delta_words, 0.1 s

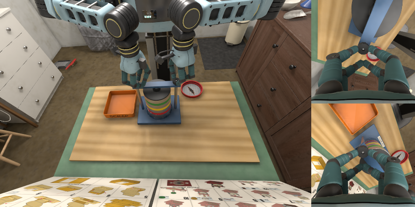R -99 383 377, 1 100 0, 59 0 81, 18, tips 18 -17 130, 19 17 130, -19 5 126, -19 -5 126. L 59 383 389, 0 100 0, -36 0 93, 18, tips 20 17 130, 19 -17 130, -19 -5 126, -19 5 126. Base. Camera 1404, -8 81 59, 100 9 0

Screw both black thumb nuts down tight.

R right 0 tipaway 0 close 14t501523489i500466481m500479486r500521486 L right 1 near 3 cw 9 close 15t498477489i500535479m500520488r500480487 B500500500
